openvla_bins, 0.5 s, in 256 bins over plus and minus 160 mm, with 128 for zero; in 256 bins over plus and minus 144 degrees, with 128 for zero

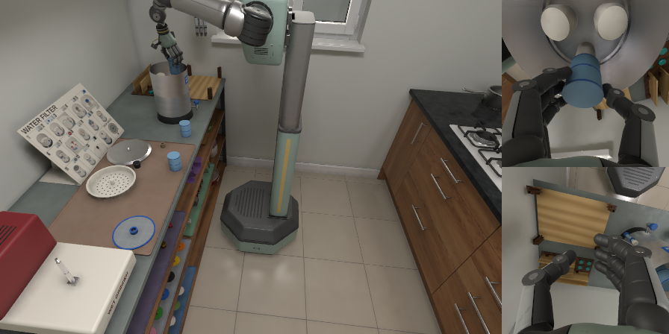R -288 -786 1649, -4 75 66, 17 66 -73, 25, tips 0 -23 145, 23 21 147, 0 21 146, -23 20 146. L -412 -564 1504, 10 66 75, -80 -39 45, 49, tips 0 31 145, 23 -27 146, 0 -35 147, -23 -28 146. Base. Camera 1723, 3 -75 -66

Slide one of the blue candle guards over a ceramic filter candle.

128 128 128 128 128 128 51 128 128 128 128 128 128 128 128 128 128 128 128 126 161 157 128 128 128 67 128 128 128 128 128 128 128 128 128 128 128 128 128 128 128
